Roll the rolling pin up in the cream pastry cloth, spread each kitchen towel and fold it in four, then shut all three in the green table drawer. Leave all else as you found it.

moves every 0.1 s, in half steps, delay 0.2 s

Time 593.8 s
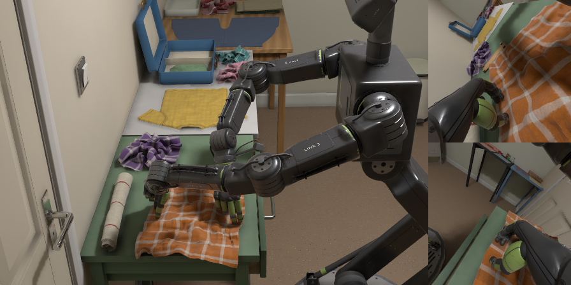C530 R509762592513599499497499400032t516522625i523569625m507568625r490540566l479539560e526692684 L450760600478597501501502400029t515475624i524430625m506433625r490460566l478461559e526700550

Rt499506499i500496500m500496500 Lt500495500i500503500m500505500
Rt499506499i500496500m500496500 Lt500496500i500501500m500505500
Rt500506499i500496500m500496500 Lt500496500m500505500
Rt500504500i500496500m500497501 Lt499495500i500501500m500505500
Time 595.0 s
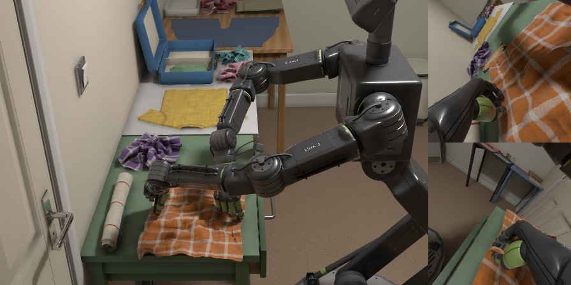C530 R509762591513599499497499400007t516532625i524554626m507554625r490540566l479539560e526692684 L450760600478597501501502400004t515460625i523430626m506451626r490460566l478461559e526700550

Rt503531487i495486493m499486493r500500497l500500497 Lt502478490i499512497m498512493r500500498l501499498
Rt505542477i493481489m499482489l501500497 Lt504465480i498520494m497519487r500500497
Rm498484490r500500497 Lt504460474i498520493m495522485r500500497l501499497
R504502501i495479489r500500497l501501498 L503502497t502470479i498515495m497515490r500500497
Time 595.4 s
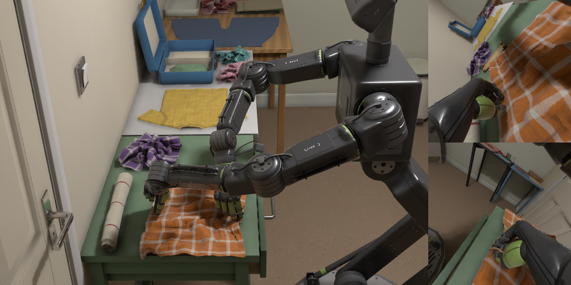C530 R509762592513599499497499400000t516537624i523549625m506551623r490540565l478539558e526692684 L450761600478597501501501400000t517455625i523433625m508451627r490460566l479461559e526700550

R504490501l501501498 L503490497t503473481m499508495r500500497l500500498
R504474501m498483490r500500497l500500498 L504474498r500500497l500500498
R503456500l500500498 L503456500t503478484m499503498r500500497l500500498
R503450500t505539478r500501497l500500498 L504450501r500500497l500499498
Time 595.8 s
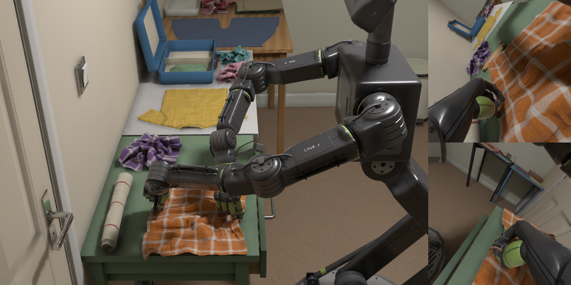C530 R509762592513599499497500400000t516538623i524550625m506550623r490540561l479540555e526692684 L450760599478598500501501400000t517441618i523436624m504468616r490460562l479460556e526699549

R504454501l500501498 L503454503r500499497l500499498
R503466503i493478489r500501498l500501498 L503466503l500499498
R501484501m498483490r500501498 L503482500t503479485i498516494m500498499r500499498l500499498
Rl500501499 Lt501487491i499512497m500495501r500499497l500499498
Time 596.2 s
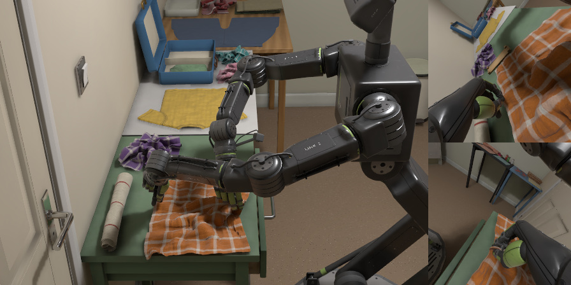C530 R509752592513599499497500400000t516539623i524550625m506550623r490541558l479540552e525687686 L450751599477597500501500400000t517441618i523436624m504468616r490460558l479459553e526696546

Rr500501499 Lt500494495i499507498m501492503l500499498
Rt505540477m498483489r500502499 Lt498502500i499503500m501490506r499499498l500499498
Lt498506502i499502500m501488506l500500499
L504498501t498518505i500497501m500481507r500501502l500501501
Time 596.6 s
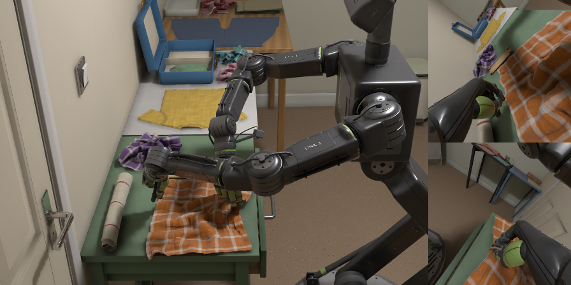C530 R509751592513599499497500400000t516538623i524550626m506549624r490542556l478542551e525686686 L450749599478597500501500400000t518440617i524435625m504465616r491459555l478458550e526695545

L506500500501500499500t498533506i501490501m499471505r500502509l501502505
L510502498504500498500t498533505i501487501m499470503l501503509
L513502495504500498500t498527502m501478501
L514504494503500497500t499514500r500500502
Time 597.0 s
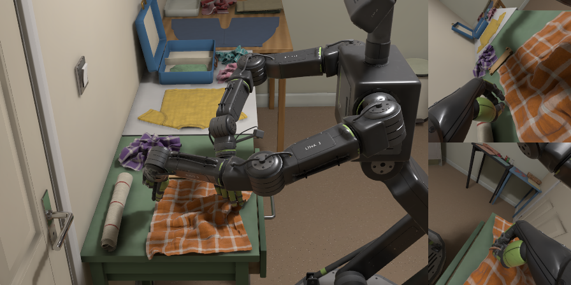C530 R509751592513599499497500400000t516538623i524550626m506549624r490543556l478542551e525686686 L450750599478598500501501400005t516458622i524431626m505444623r490460558l478459551e526695545

L513504495504502496500t500506500r500500502l500500502
L514504497504502496500r500500502
L514504497503500497500i499500499r500500502
L511508497503500497500t500499500i499501499m501501501
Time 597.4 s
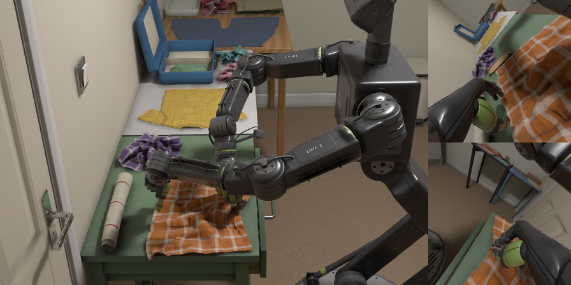C530 R509751592513599499497500400000t516538623i524550626m506549624r490543556l478542551e525686686 L452751598480598504500504400046t515484624i525422626m506422624r490460564l478461559e527697542

L510512498
L507516501
L504516501
L504512501
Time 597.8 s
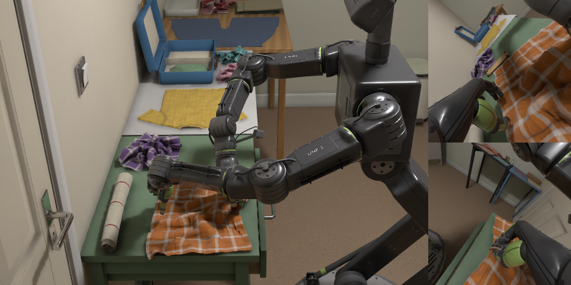C530 R509751592513599499497500400000t516538623i524550626m506549624r490543556l478542551e525686686 L454753597482598506500506400046t515483624i524423625m506423625r490460566l478461559e528699541

L503508500
hold
hold
hold
